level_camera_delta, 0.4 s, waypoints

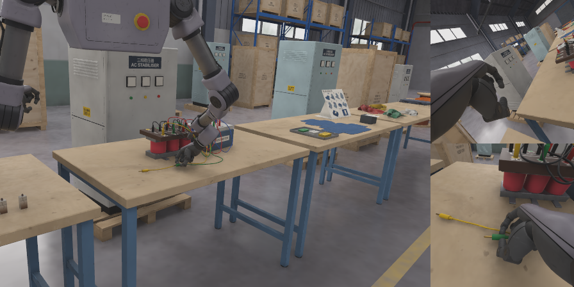R -137 539 1561, -37 87 -32, -49 11 86, 0, tips 14 35 108, 22 55 110, 5 44 64, -12 42 56, -27 39 52. L -735 269 1408, 12 80 59, -8 60 -79, 10, tips 15 -29 108, 22 -64 109, 5 -44 74, -11 -40 66, -27 -37 60. Base. Camera 552, 2 26 97, 100 -7 0

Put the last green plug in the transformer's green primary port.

R530470470501500501501t502506497i500494497m500501499r500502500l500500500 L501500500499500500499t501501500i500501500m500500500r500500501l499500500 B499501500
